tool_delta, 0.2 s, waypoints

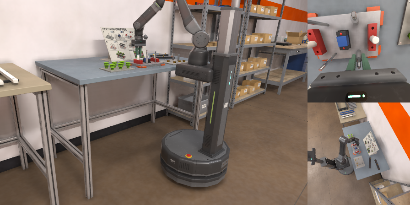R -110 233 1770, 0 100 0, -72 0 -70, 17. Base. Camera 1153, 1 33 94, 100 -5 0

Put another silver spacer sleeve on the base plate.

R500500501500500500521 B500500500
